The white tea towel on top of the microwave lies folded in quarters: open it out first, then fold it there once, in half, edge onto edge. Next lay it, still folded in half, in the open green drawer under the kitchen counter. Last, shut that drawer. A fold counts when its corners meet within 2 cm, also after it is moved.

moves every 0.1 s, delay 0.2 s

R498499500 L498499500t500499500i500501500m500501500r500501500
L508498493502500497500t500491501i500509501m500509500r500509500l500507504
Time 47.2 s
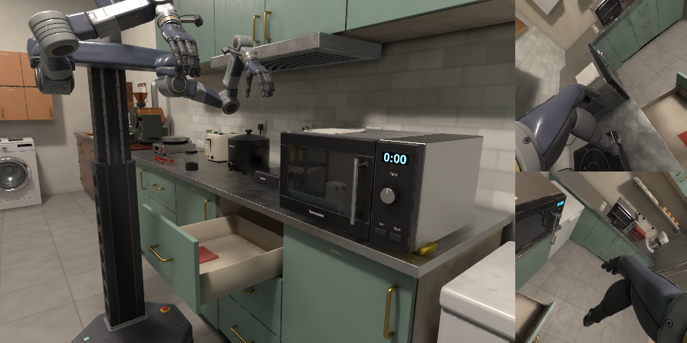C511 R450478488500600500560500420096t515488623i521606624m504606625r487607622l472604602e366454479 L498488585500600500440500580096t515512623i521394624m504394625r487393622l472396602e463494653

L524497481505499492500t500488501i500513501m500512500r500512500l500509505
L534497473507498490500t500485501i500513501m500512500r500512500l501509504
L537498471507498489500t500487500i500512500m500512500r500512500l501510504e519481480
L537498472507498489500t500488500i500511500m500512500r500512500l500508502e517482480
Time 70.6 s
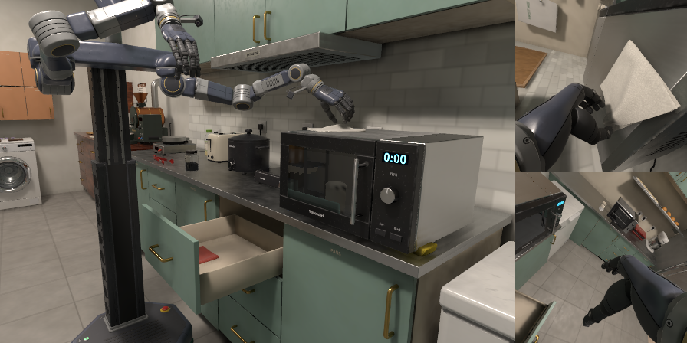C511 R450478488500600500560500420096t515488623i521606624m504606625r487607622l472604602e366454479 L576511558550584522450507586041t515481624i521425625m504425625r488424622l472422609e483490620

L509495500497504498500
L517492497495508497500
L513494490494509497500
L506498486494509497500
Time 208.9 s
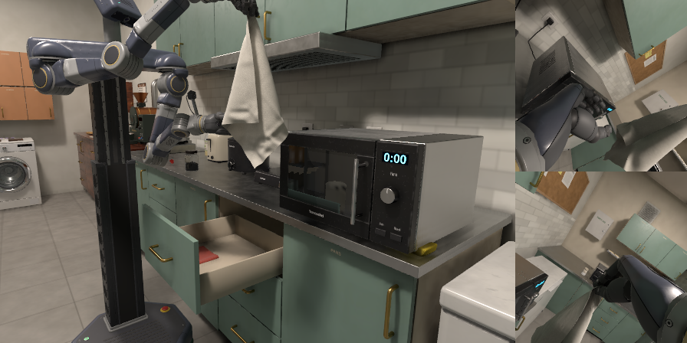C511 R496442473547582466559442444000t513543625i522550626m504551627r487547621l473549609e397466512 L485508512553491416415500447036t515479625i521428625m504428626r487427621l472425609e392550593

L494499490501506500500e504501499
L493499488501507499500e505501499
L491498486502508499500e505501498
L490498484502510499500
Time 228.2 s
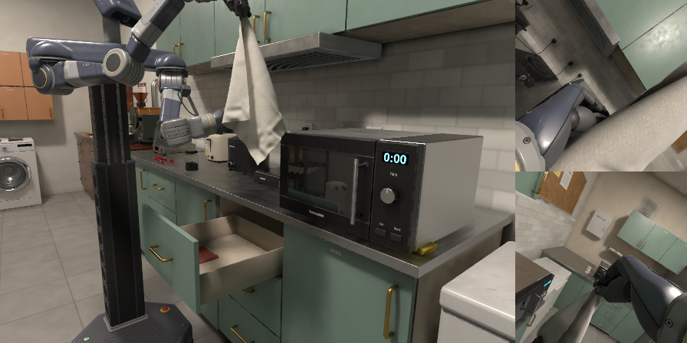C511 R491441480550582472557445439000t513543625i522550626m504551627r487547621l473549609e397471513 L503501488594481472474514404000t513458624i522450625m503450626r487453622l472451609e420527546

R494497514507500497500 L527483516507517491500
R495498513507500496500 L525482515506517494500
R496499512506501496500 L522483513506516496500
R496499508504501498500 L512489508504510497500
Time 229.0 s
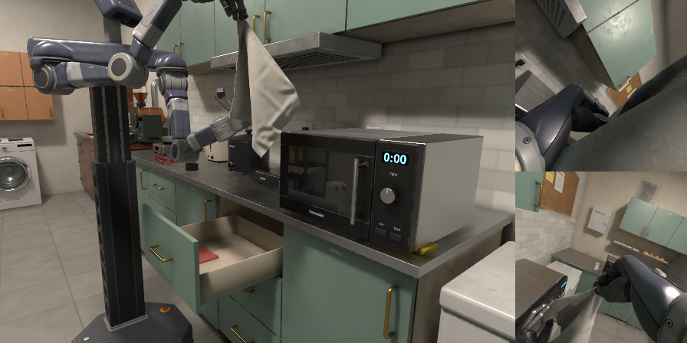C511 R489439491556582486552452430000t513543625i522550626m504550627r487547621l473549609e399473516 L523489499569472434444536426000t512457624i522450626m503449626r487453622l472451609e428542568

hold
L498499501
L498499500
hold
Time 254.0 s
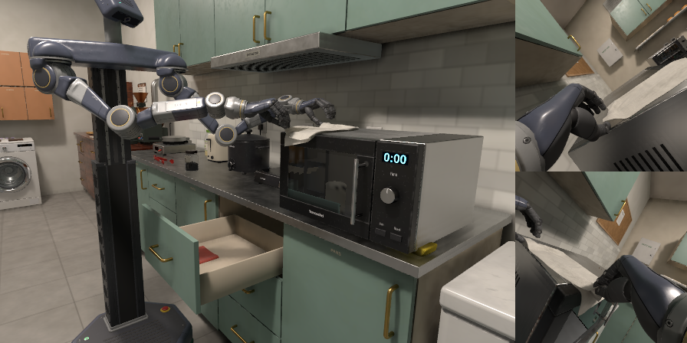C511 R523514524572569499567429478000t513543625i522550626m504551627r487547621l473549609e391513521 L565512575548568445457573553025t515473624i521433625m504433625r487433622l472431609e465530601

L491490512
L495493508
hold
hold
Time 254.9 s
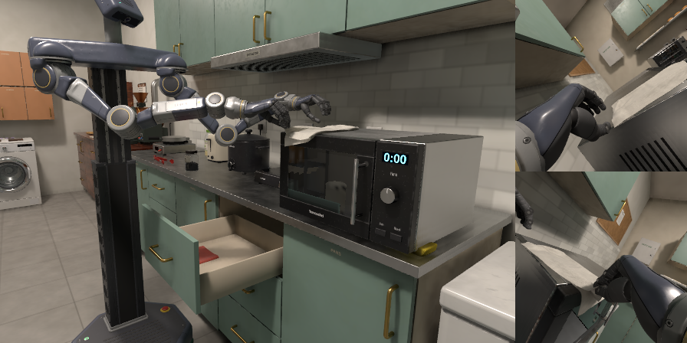C511 R523514524572569499567429478000t513543625i522550626m504551627r487547621l473549609e391513521 L562508578547570446455572553025t515473624i521433625m504433625r487433622l472431609e465530603

L506496460504499504500
L506496463503498503500
L505499467503498502500
L504502472502499502500
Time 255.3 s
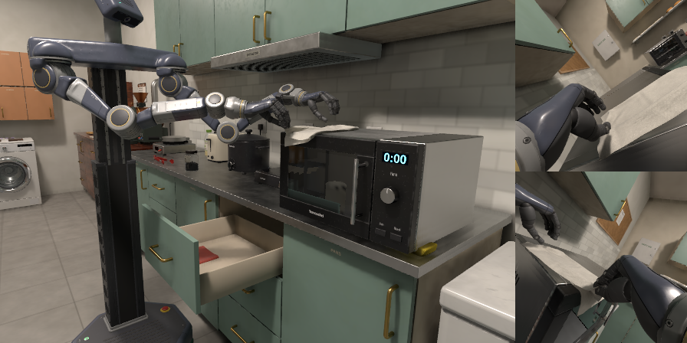C511 R523514523572569499567429478000t513543625i522550626m504551627r487547621l473549609e391513521 L566507560543576452449565557025t515473624i521433625m504433625r487433622l472431609e468526597

L502506481501499501500
L500510490
L498511495
L498508497
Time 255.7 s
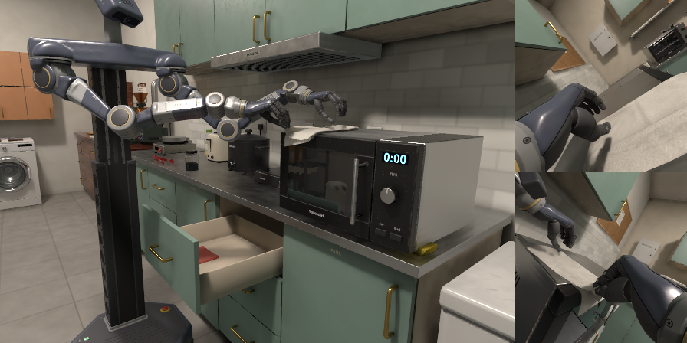C511 R523514523572569499567429478000t513543625i522550626m504551627r487547621l473549609e391513521 L569509548542579455446561558025t515473624i521433625m504433625r487433622l472431609e469524592

L498505499500500500500
L498504500
hold
hold
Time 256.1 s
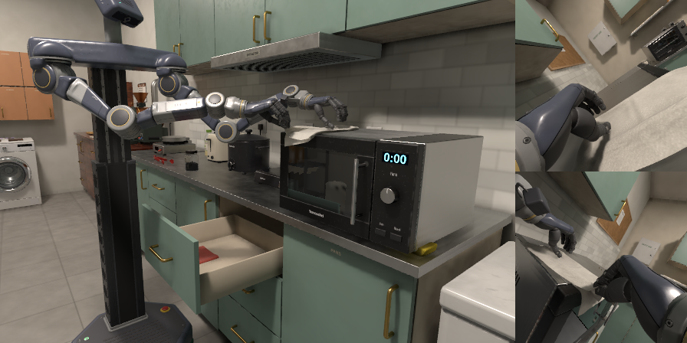C511 R523514524572569499567429478000t513543625i522550626m504551627r487547621l473549609e391513521 L569513546542579455446561558025t515473624i521433625m504433625r487433622l472431609e468525591

L498499501
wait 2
L498500500
L498502500
R499499501 L499502501
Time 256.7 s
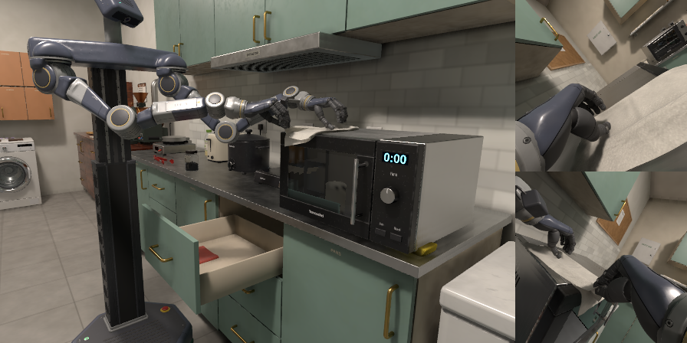C511 R523514524572569499567429478000t513543625i522550626m504551627r487547621l473549609e391513521 L569514546542579455446561558025t515473624i521433625m504433625r487433622l472431609e468526591

R501499502 L501501502
R503499503 L504500503t500503501
R504499504 L505500504
R504499505 L506500505t499504501
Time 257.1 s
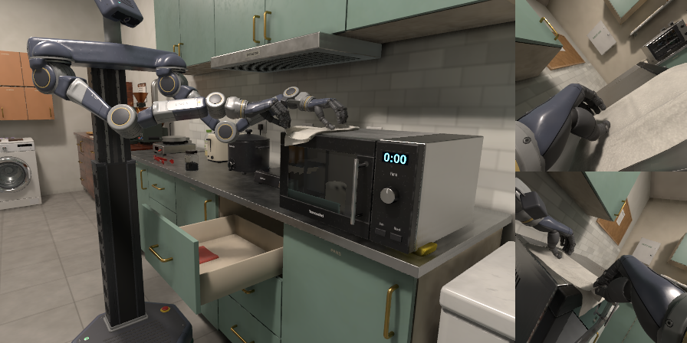C511 R523514524572569499567429478000t513543625i522550626m504551627r487547621l473549609e392512522 L570514546542579455446561558023t516471624i521433625m504433625r487433622l472431609e468525591

R504499506 L506500505t498505501
R503498505 L504500504t498506501
R502499504 L503500503
Lt498507501
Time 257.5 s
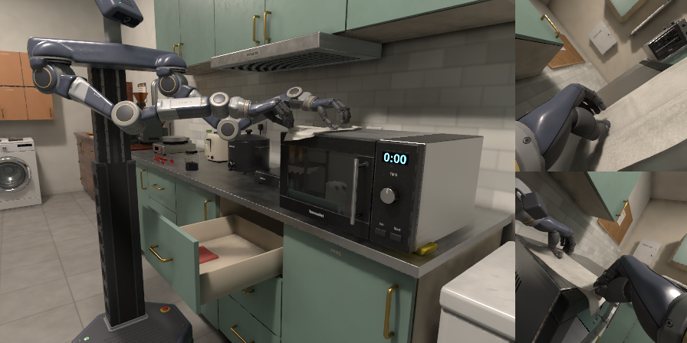C511 R526514526572569499567429478000t513543625i522550626m504551627r487547621l473549609e394509526 L573514548542579455446561558022t516470624i521433625m504433625r487433622l472431609e470523592

Lt498507501
Lt498507501
R498499500 Lt498508501
hold
R499499500m501492496l500501500
R500499498t504512495i499495498m500498497r500506501l498506501 Lt499508501
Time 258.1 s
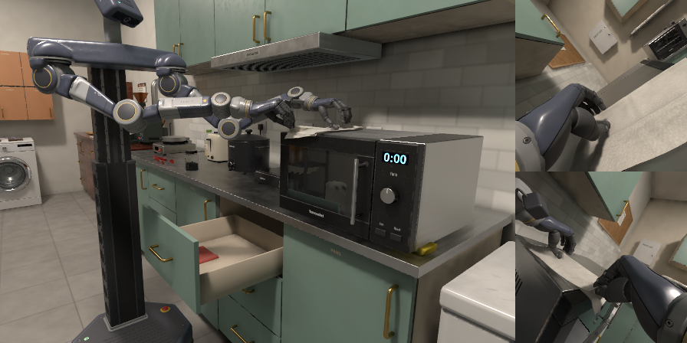C511 R527514527572569499567429478000t513543625i522550626m504551627r487547621l473549609e395508526 L574514549542579455446561557024t515472624i521433625m504433625r487433622l472431609e470522592

R501498496t503495499i499508500m500510499r499515501l498513501
R500498496t502485500i499516501m500513500r500517500l500516500 L499502500t499508501
R499498498t503483500i499518500m500514499r501511500l501514500
R498497499t501488500i500511499m500508499r501507500l501508499 Lt499508501
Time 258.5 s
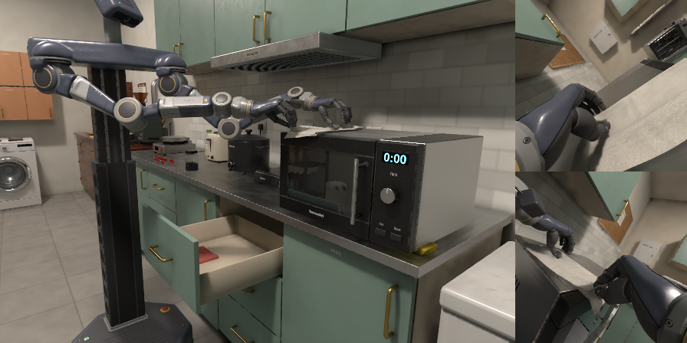C511 R528514526572569499567429478000t514541624i521554626m504557626r487557622l471558610e395507526 L574514549542579455446561557024t515472624i521433625m504433625r487433622l472431609e470522592

Rt500496500i500503499r500504500
R496498499 Lt499509501
R494498499501500500500l500501500
R492498498 Lt499509502
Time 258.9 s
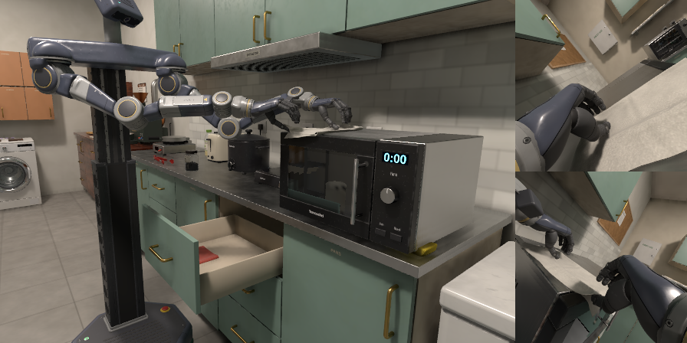C511 R528514525572569499567429478026t515526624i521567625m504567625r488567622l472569609e395506526 L574514549542579455446561557024t515472624i521433625m504433625r487433622l472431609e470522592

R490499497
R487500497
R485500496 L498502500
R483500495 L498499500t498509501
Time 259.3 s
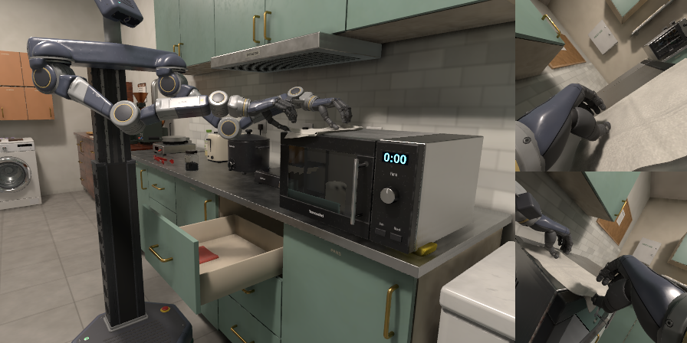C511 R525513524572569499567429478026t515527624i521567625m504567625r488568622l472569609e393509523 L574514549542579455446562557025t515473625i521433625m504433625r487433622l472431609e471522592

R481499495 L498495500
R479498495 L498488501t499508501
R477496494 L498482501
R475494493 L498476501t501497499
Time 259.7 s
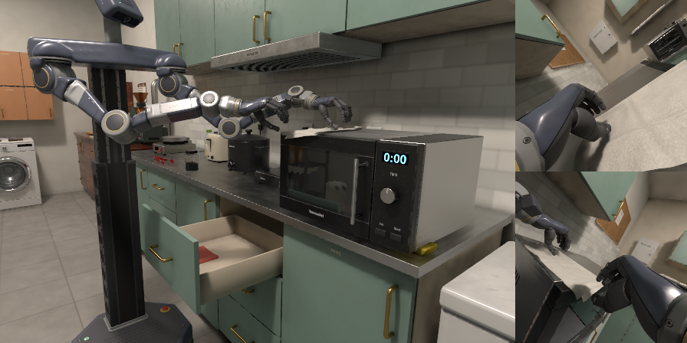C511 R518513522572569499567429477026t515527624i521567625m504567625r487568622l472569609e388517519 L574513549541579455446561558030t514478625i521433625m504433625r487433622l472431609e471522592

R476493494 L497475500t501493499
R485496497 L497484500t501493499
R494499499
hold
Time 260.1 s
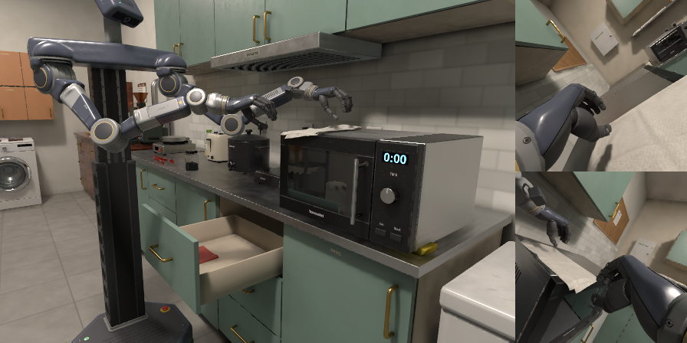C511 R508511519573569499567429478026t515527624i521567625m504567625r487568622l472569609e381523514 L574504549542579455446561558028t514476625i521433625m504433625r487433622l472431609e473518592

hold
hold
R495498498 L495498499t500501500i500499500m500499500r500499500l500499500
R482499486499498500500 L483498495499495498500t500507500i500493500m500493500r500492500l500493500
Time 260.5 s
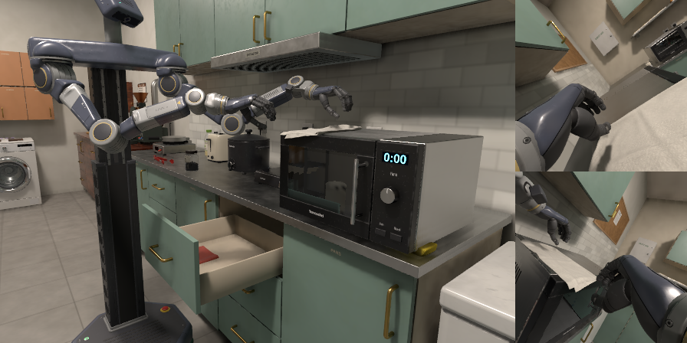C511 R508512519572569499567429478026t515527624i521567625m504567625r487568622l472569609e381524513 L574504549542579455446561558025t515473625i521433625m504433625r487433622l472431609e474518592

R469501472498496500500e475508470 L469498491499491497500m500493500
R463501466498496499500e469507465 L462498487498490496500
R462501465498496499500e467505467 L461497487498489496500
R463501467498495500500 L463498489498489496500
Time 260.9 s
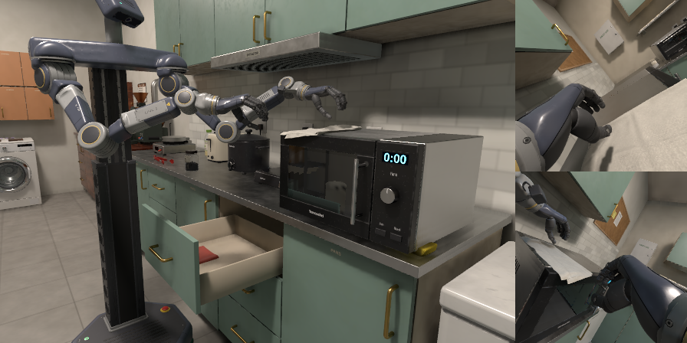C511 R500512511572569500568429481026t515527624i521567625m504567625r487568622l472569609e375526507 L566503547548577458443564552038t515479625i521427625m504427625r487426622l472424609e468525590

R464501469498495500500 L465498490498489496500
R464503469498496500500 L465499490498490497500
R463504469498496499500 L464499490498490497500
R462504469498495499500 L463498489499489496500
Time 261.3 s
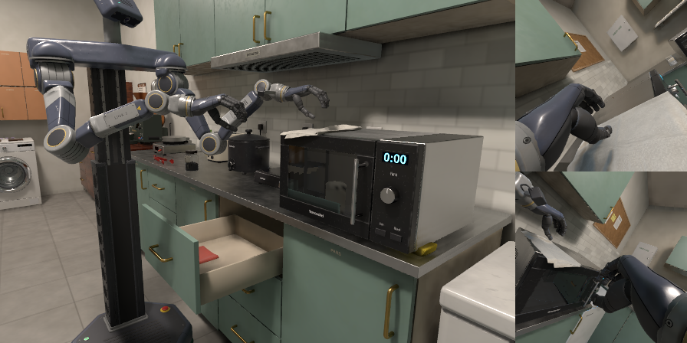C511 R484512496573568503568428488026t515527624i521567625m504567625r487568622l472569609e359528493 L550503541559573465439569539039t515480625i521426625m504426625r487425622l472424609e454537586

R461505469497494500500 L463498488499489496500
R461506470497494500500 L465498489498489497500
R462507472498494500500 L466499490498490497500
R463507473498493499500 L466501490499489496500
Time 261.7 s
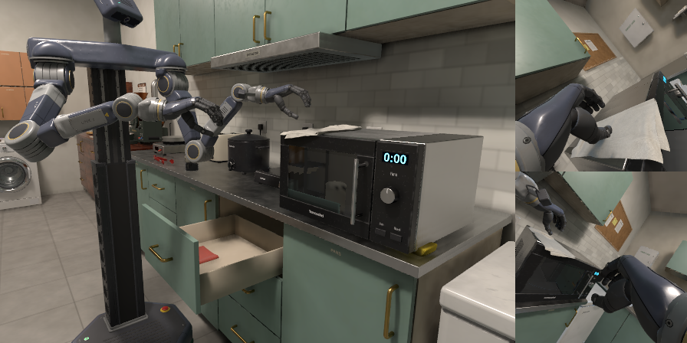C511 R467515482573568505568427497026t515527624i521567625m504567625r487568622l472569609e340525481 L535502536568568473437573527039t515480625i521426625m504426625r487425622l472424609e440544583

R462507474497493499500e478513510 L467504491499488496500
R462506474497493499500e482511510 L473511493498491497500
R463507474497494499500e486508508 L481520495499494498500
R476505484498496499500 L488528497500495499500
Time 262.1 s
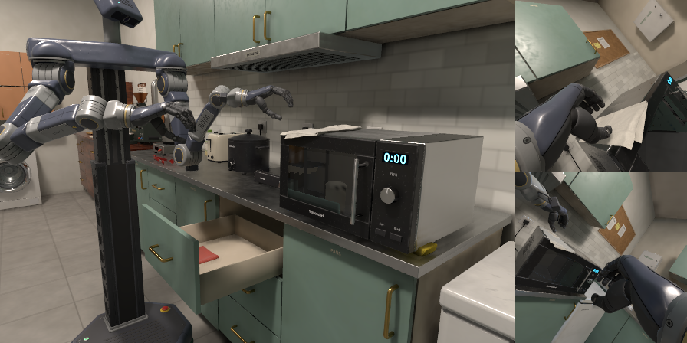C511 R450518469574567510567426506026t515527624i521567625m504567625r487568622l472569609e326526481 L520503532575564483438577515039t515480625i521426625m504426625r487425622l472424609e428548582

R492501495499498500500 L493530498499496499500
L499527499499497499500
L504522499
L509513498500499500500
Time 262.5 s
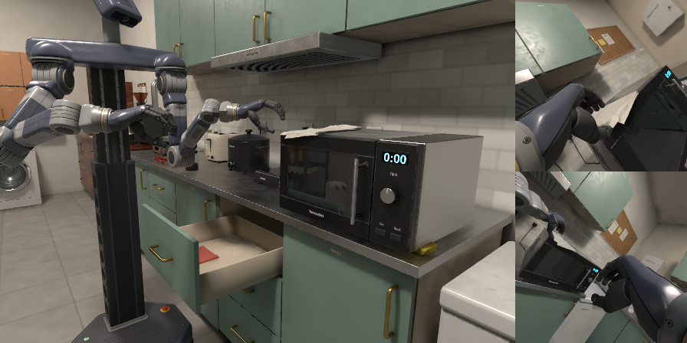C511 R442520463574566512565425511026t515527624i521567625m504567625r487568622l472569609e322529484 L516515530578562488439579510039t515480625i521426625m504426625r487425622l472424609e420551588

L512505499
L513500499
L513499499
L509500500
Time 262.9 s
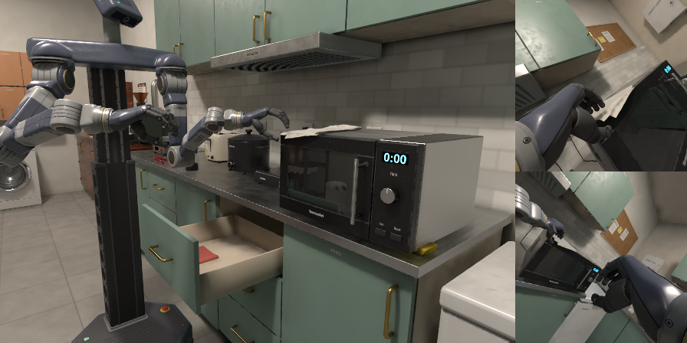C511 R442520463574567512566425511026t515527624i521567625m504567625r487568622l472569609e322529484 L520520529578562489439579509039t515480625i521426625m504426625r487425622l472424609e420551589

hold
hold
hold
hold
hold
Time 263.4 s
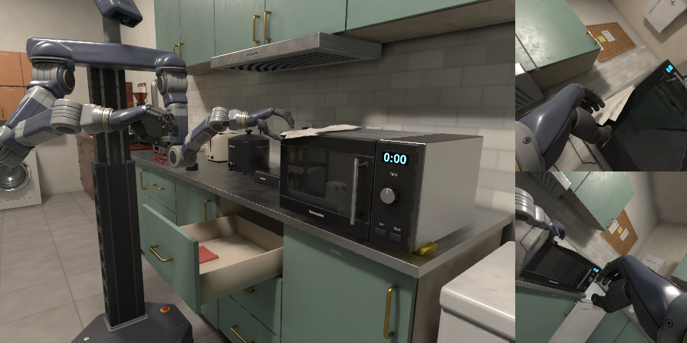C511 R442520463574567512566425511026t515527624i521567625m504567625r487568622l472569609e322529484 L523520529578562489439579509039t515480625i521426625m504426625r487425622l472424609e422551587

R501500502 L500500502
R502500502
hold
hold
hold
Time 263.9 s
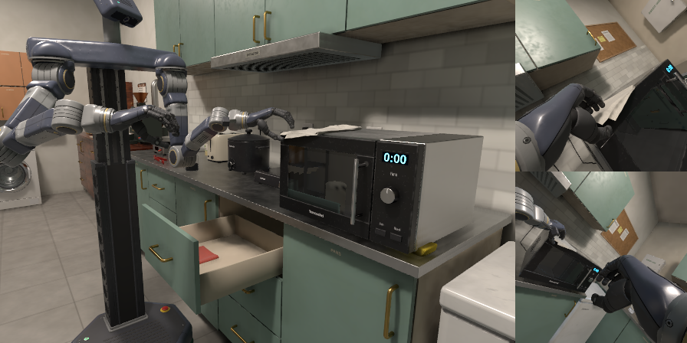C511 R443520463574567512566425511026t515527624i521567625m504567625r487568622l472569609e322529484 L523521529578562489439579509039t515480625i521426625m504426625r487425622l472424609e422551587

Lt500493500i500504500m500505500r500506500l500506500
L498499501
R499500501 L498498501t500494500i500504500m500505500r500506500l501506500
L498497501t500495500i500504500m500505500r500506500l501506500
Lt500495500i500504500m500505500r500506500l500505500
L498498501t500495500i500504500m500505500r500506500l500505500
